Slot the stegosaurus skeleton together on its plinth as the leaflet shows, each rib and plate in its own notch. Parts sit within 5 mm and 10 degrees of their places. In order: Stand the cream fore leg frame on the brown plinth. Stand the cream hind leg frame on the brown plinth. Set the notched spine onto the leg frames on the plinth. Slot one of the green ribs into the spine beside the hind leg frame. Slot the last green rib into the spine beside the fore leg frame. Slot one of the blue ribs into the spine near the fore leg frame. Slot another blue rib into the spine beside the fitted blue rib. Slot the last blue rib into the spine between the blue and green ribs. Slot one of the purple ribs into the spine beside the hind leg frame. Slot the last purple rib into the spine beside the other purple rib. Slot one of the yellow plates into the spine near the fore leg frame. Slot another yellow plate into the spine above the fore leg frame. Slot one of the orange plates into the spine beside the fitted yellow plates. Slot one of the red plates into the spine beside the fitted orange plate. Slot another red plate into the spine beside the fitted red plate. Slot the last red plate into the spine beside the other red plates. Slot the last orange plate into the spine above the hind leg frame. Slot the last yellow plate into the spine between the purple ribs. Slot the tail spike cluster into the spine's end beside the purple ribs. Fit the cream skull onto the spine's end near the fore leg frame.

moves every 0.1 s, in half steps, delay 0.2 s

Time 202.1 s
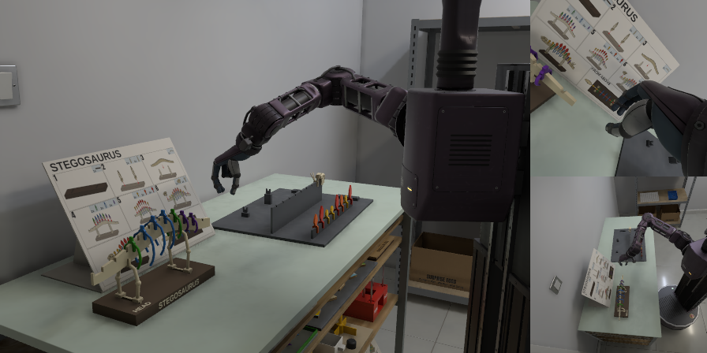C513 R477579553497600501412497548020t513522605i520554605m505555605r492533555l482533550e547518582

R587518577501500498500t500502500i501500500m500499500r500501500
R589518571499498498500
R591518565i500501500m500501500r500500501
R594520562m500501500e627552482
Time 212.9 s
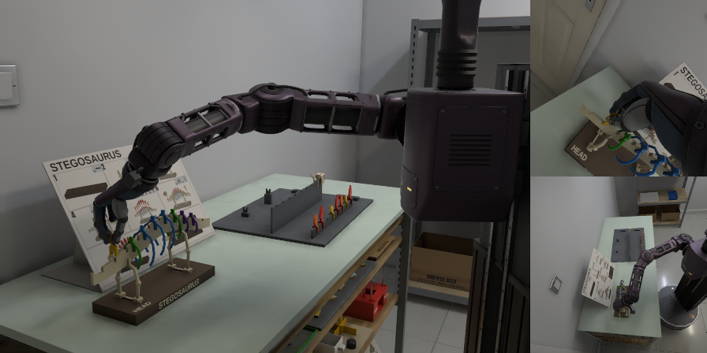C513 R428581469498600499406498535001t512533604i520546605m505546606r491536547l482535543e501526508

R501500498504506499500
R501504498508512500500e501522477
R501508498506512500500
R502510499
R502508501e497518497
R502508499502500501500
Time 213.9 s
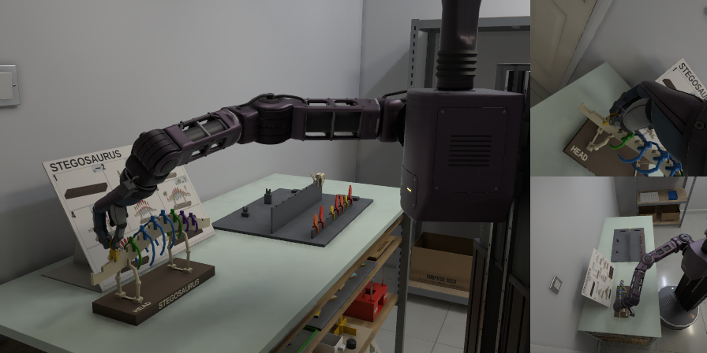C513 R428584469498600503409497541000t512533604i520546605m505546606r491536547l482535543e501531505

R502508499
R502508499
R502506499
R502506499
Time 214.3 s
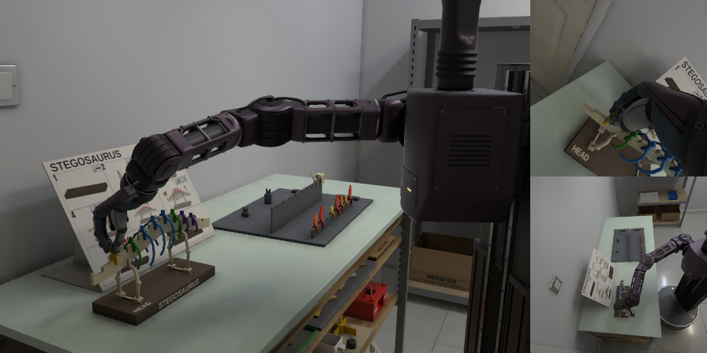C513 R428586469498600503409497541001t512533604i520546605m505546606r491536547l482535543e501532505

Re500518500
hold
hold
hold
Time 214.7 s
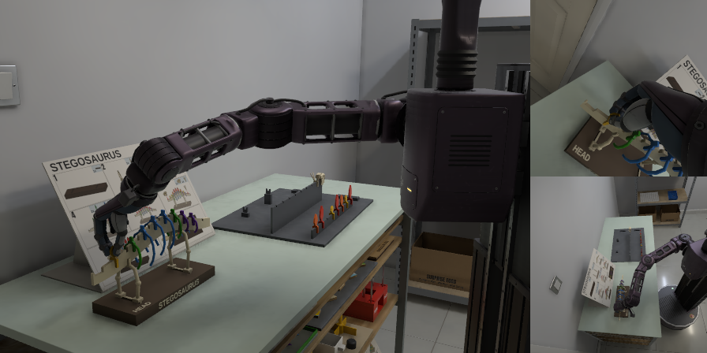C513 R428587469498600503409497541000t512533604i520546605m505546606r491536547l482535543e501534505

Rt501507498i499497499m500496498
Rt500503499i500499499m500498499
Rt500499500i500501500m500501500
R501498498t500497500i500503500m500503500
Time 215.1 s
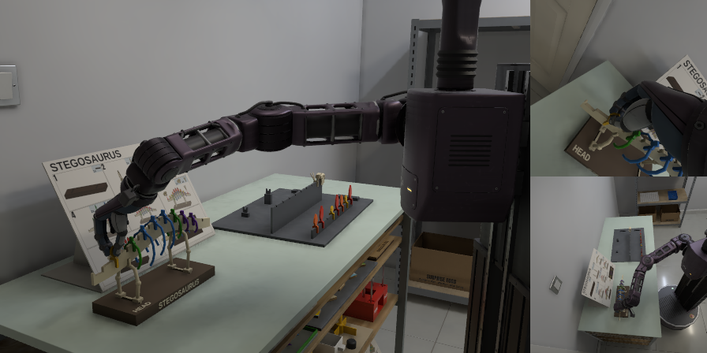C513 R428587469498600503409497541001t512533604i520546605m505546606r491536547l482535543e501535505

Rt500495500i500505500m500505500
Rt500494500i500507501m500507500r500500501l500500502
Ri500504501r500498505l500498504
Rm500503500r500499504l501497504
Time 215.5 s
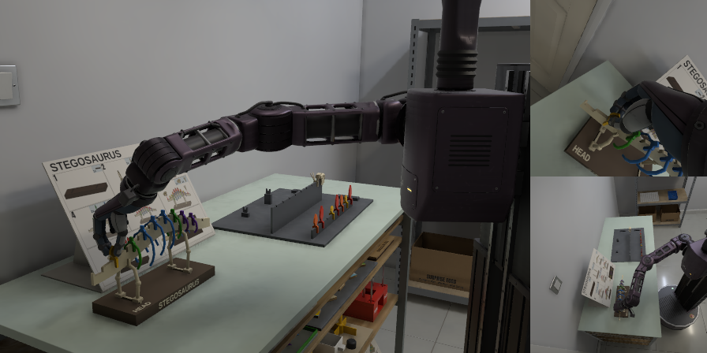C513 R428587469498600503409497541006t512530604i520549605m505548606r491536547l482535543e501535505

Rr501498504l501498504
Rr500499504l500500502
Rr500499504l500500502
Rr500500503
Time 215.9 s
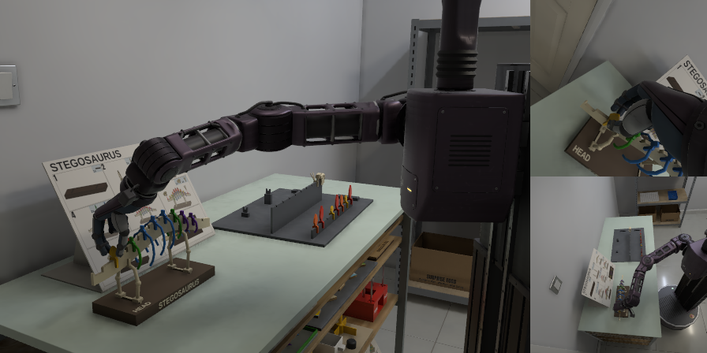C513 R428587469498600503409497541015t512525605i520553606m505553606r492534552l482533547e501535505

Rl500500501
Rl501500501
R502498499
R502492499
R503480503
R501464509
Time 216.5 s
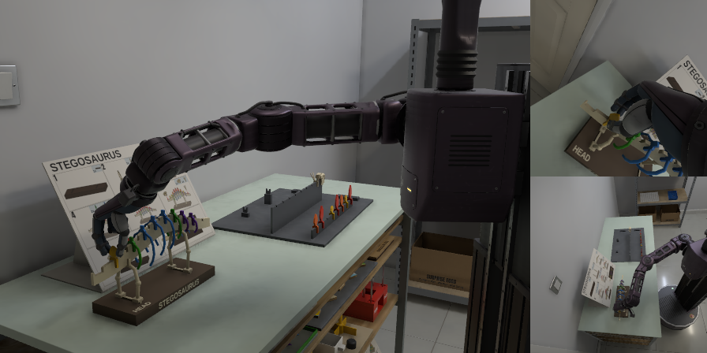C513 R428587469498600503409497541015t512525605i520553606m505553606r492534555l482533549e501535505

R501456530
R501460565e500456563
R502470597e504460591
R506480617498502499500e508474605
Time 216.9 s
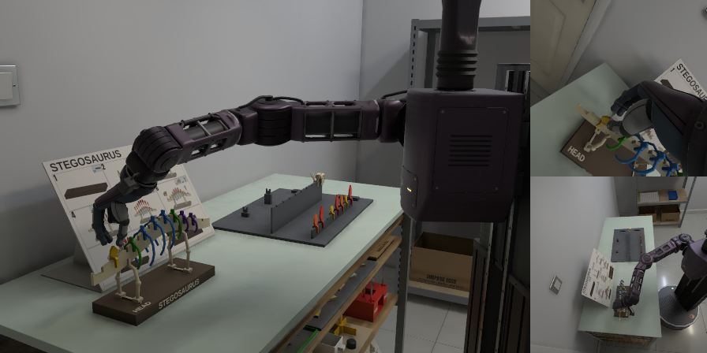C513 R428580473498600503409497541015t512525605i520553606m505553606r492534555l483533550e500530511

R512490619e518494612
R516494620
R521498617
R526500614501502498500
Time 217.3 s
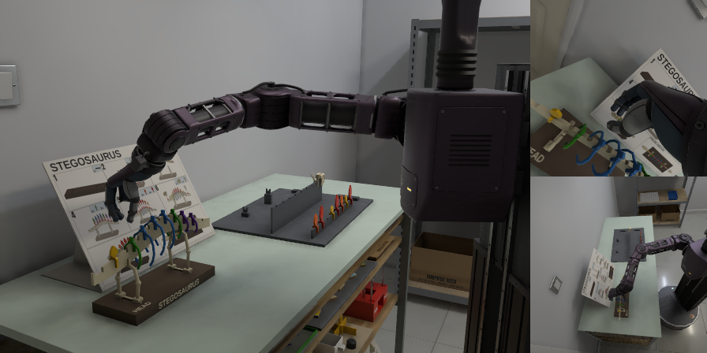C513 R429577492498600502409497541015t512525605i520553606m505553606r492534555l483533550e502526528

R532502614e543494593
R539502612
R544504610
R550504609498502499500
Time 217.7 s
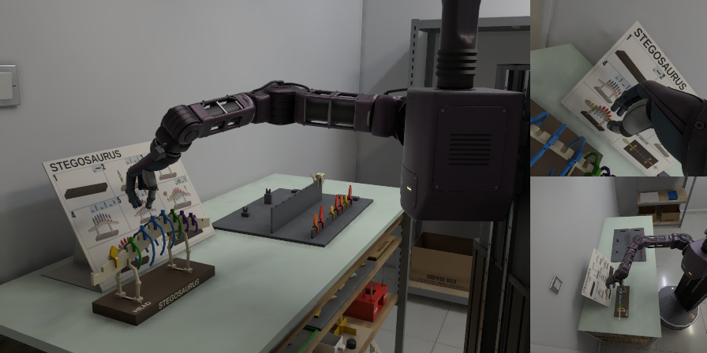C513 R433577516498600502409497542015t512525605i520553606m505553606r492534555l483533550e509526547

R555506607
R563506603
R568506598501502498500e580504573
R573508596e583498565
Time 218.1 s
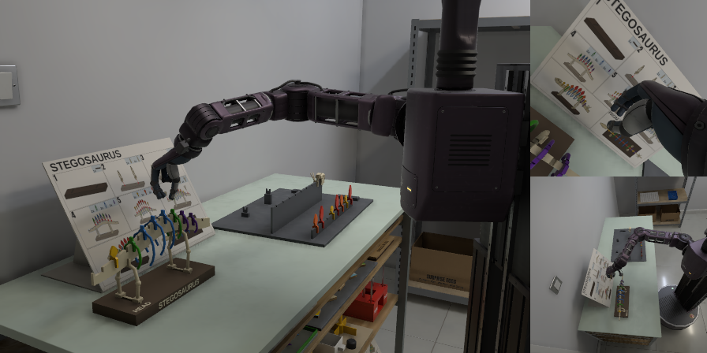C513 R442578538498600501410498543015t512525605i520553606m505553606r492534555l483533550e521527565

R577508590e590504561
R581510585e598512557
R588508583e602514550
R591510578
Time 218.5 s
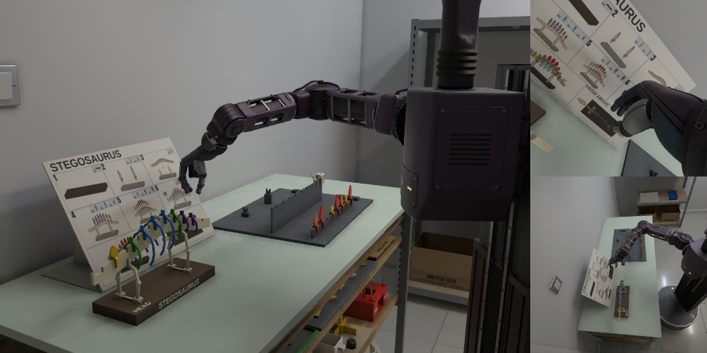C513 R456580557499600501410498543015t512525605i520553606m505553606r492534555l483533550e538527578

R595510573499502498500
R596510569
R599512566
R602514563500502500500
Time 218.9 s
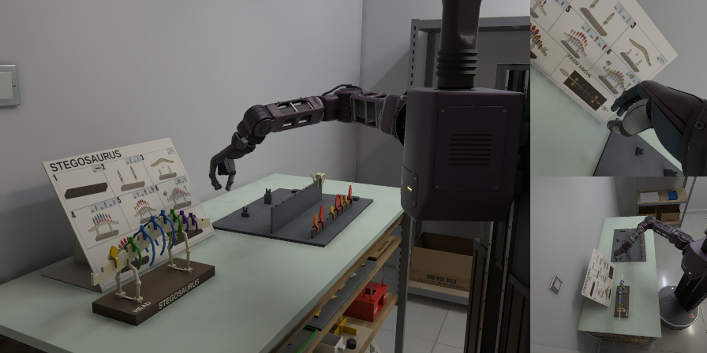C513 R476582575499600501410499544015t512525605i520553606m505553606r492534555l483533550e564531588

R605514559
R606514555e616518491
R606512551e616522483
R609514548499502498500e610524475
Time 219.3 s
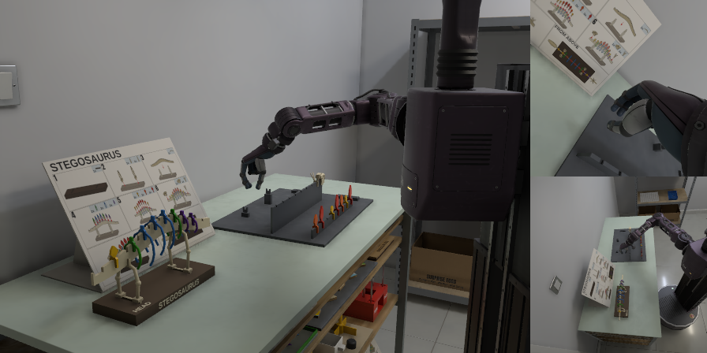C513 R496585587499600501411499545015t512525605i520553606m505553606r492534555l483533550e587534589

R610516544
R611518542
R612520538
R610522536e595502449
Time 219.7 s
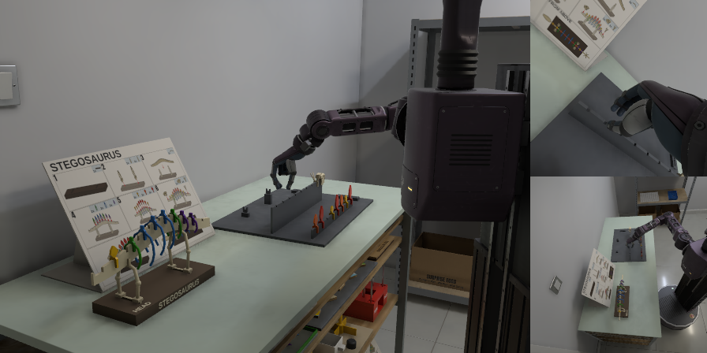C513 R518588597500600500411499546015t512525605i520553606m505553606r492534555l483533550e609538583

R605524532e580504449
R594528527
R575530521
R548534513
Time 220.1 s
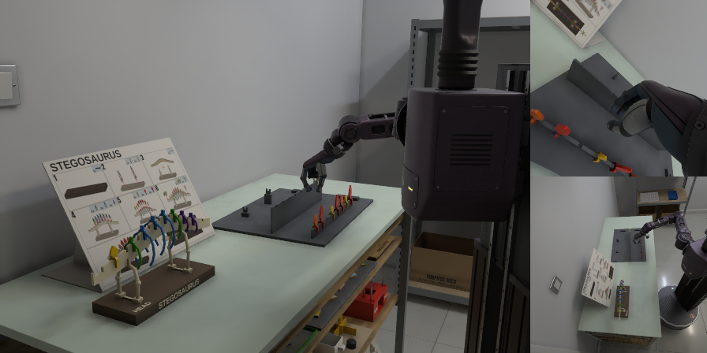C513 R539593604499600500411499546015t512525605i520553606m505553606r492534555l483533550e625538573

R525532506500502500500
R510528501
R500518500
R498510499
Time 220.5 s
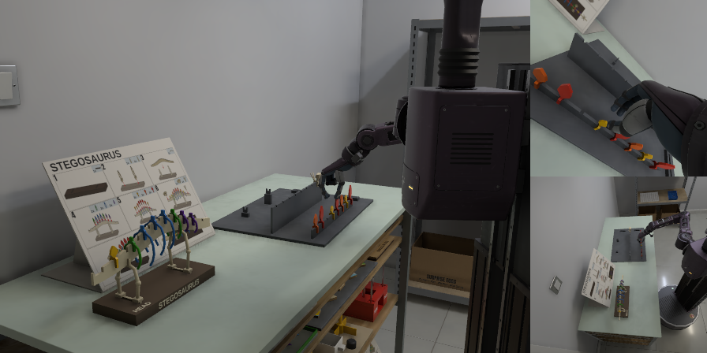C513 R548598607500600500411500546015t512525605i520553606m505553606r492534555l483533550e629538570

hold
hold
hold
R497500497
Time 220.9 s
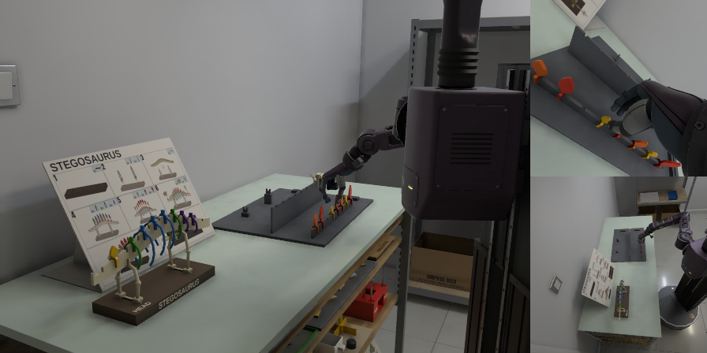C513 R549601607499600500411499546015t512525605i520553606m505553606r492534555l483533550e628539570

hold
R497504497
R497508497
R497518497
R495526496
R497526497e493516504
R496520499e495514503
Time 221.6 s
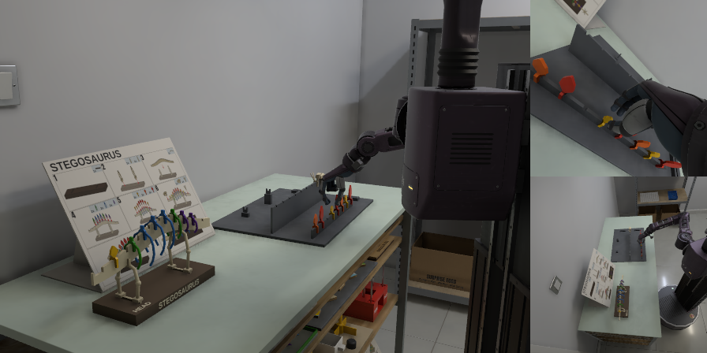C513 R548604607499600500411499546015t512525605i520553606m505553606r492534555l483533550e628540571

R498512499e498508501
R499506498e498504501
hold
R499500498
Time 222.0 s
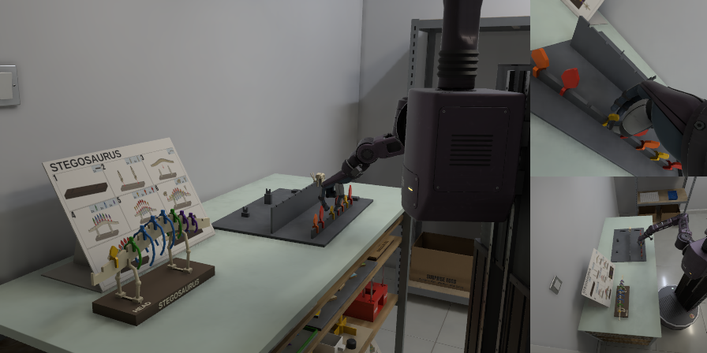C513 R548607607499600500411499546015t512525605i520553606m505553606r492534555l483533550e627542571

hold
Rt500505500i500494500m500494500
hold
Rt500505500i500493500m500494500
Rt500505500i500493500m500494500
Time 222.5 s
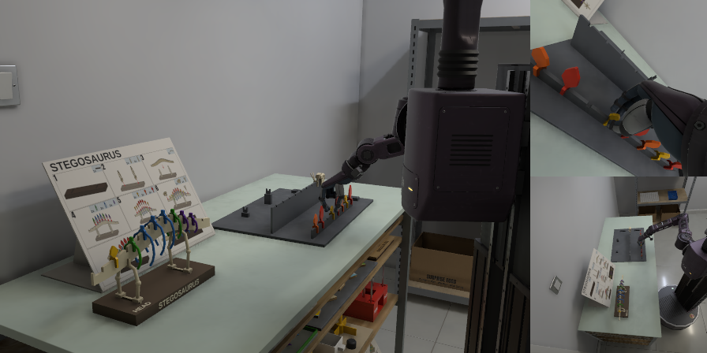C513 R548607607499600500411499546008t512528605i520549606m505549606r492534555l483533550e627542571

Rt500505500m500494500
Rt500502500m500497499
Rt501506498i499496498m500498498
Rt501511496i498495498m500497497r500500497l500500498
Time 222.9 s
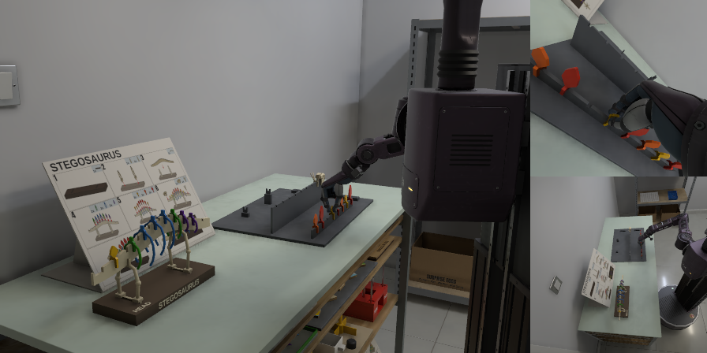C513 R548607607499600500411499546002t512530605i521544606m505545606r492534555l483533550e627542571

hold
Rt501511496i498494498m500494498
Rr500500498l501500498
Rr500500498
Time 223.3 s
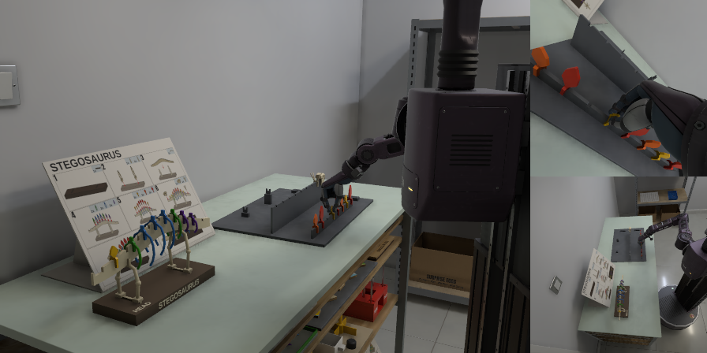C513 R548607607499600500411499546000t512532604i520544606m506546606r492534553l482533548e627542571

hold
Rr500500498l500500498
hold
R497500497
R495500496t502510497r500501498l500501498
hold
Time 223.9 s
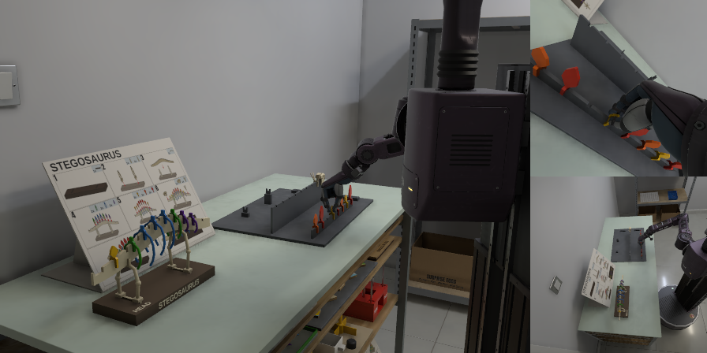C513 R548607607499600500411499546000t512532605i520544606m506545606r492533550l483533545e627542571

hold
hold
R499496498i499495498r499501499l500501500
R497488497
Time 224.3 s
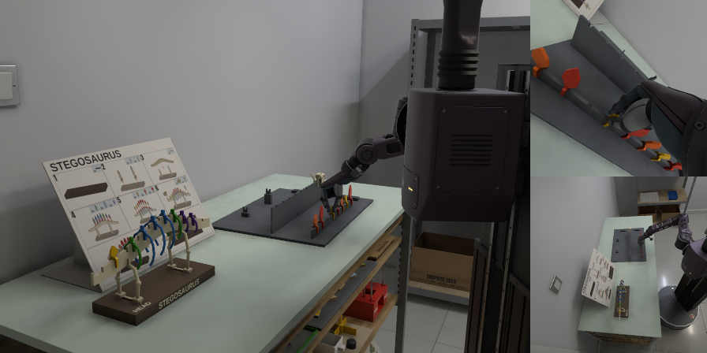C513 R548608607499600500411499546000t512531605i520544606m506544606r492534548l482534543e627542571

R497466497
R489444495
R467432484e491482510
R437434473e470494524
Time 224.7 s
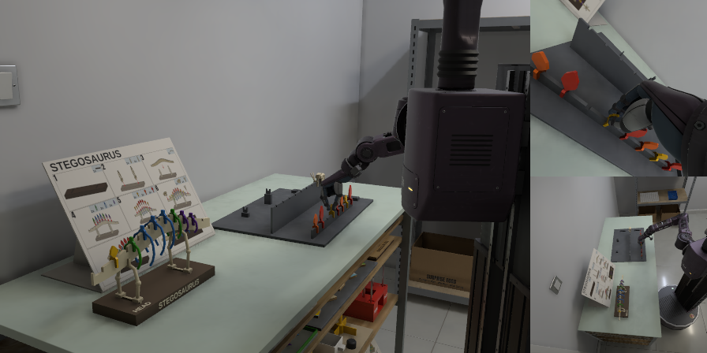C513 R548603606499600500411499546000t513531605i520544606m506544606r491535548l482535543e628540571

R414444461e447500538
R399454455e429498547
R394462449498498499500e418494550
R392466444e408492549
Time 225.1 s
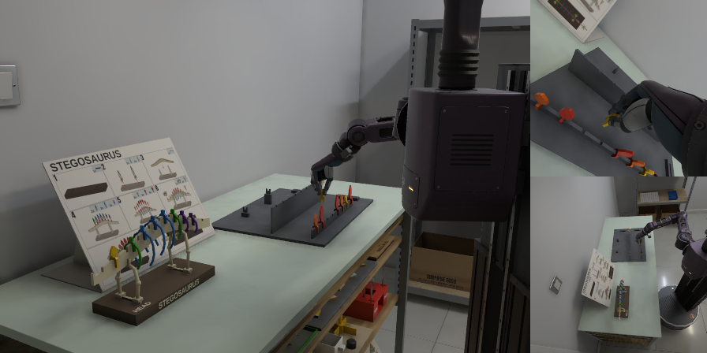C513 R535591601500600500411500546000t513531605i520543606m506544606r491535548l482535543e619539577

R392470442e399494544
R393472438
R398474437
R399474434
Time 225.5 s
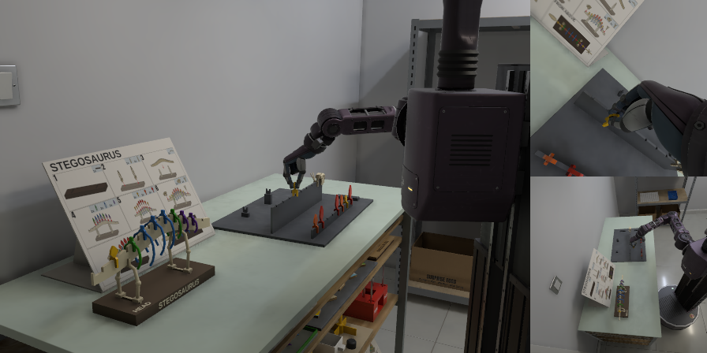C513 R514585591500600499411500546000t513531605i520543606m506544606r491535548l482535543e600537586

R400474432
R403476429500498500500
R406478425
R407480421
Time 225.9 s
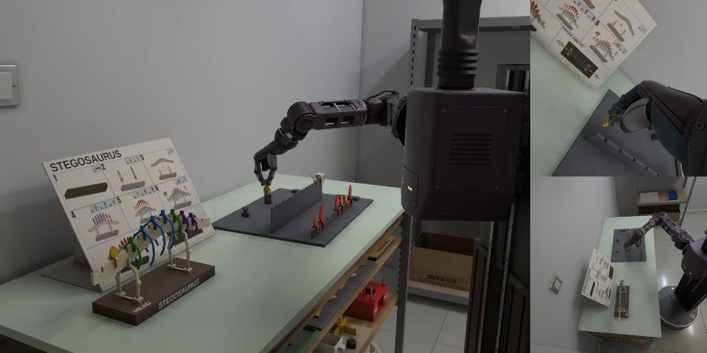C513 R495580578500600499411500546000t513531605i520543606m506544606r491535548l482535543e577533590

R410480418
R412480417t502511496i499496499m499495497r500501499e390478471
R416480414499498502500e393474461
R419480408e397476454
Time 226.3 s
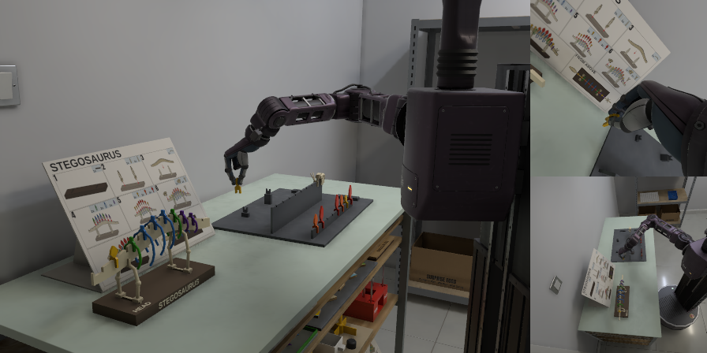C513 R476576563501600499411501545000t513531605i520544606m506544606r491535548l482535543e554529586

R424480406e402466445
R427482403e405450434
R430482399e411438423
R435484399500498500500e416456418
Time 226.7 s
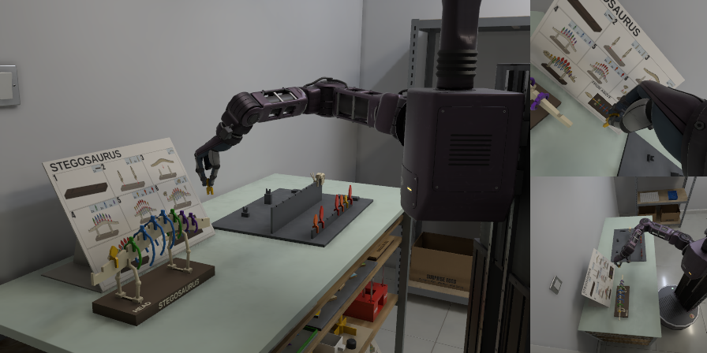C513 R462573547500600499410501544000t513532604i521544606m506544605r491536547l482535543e538525578

R439484398e425472417
R442486395e431474410
R448488390e435478403
R453488387e442488401
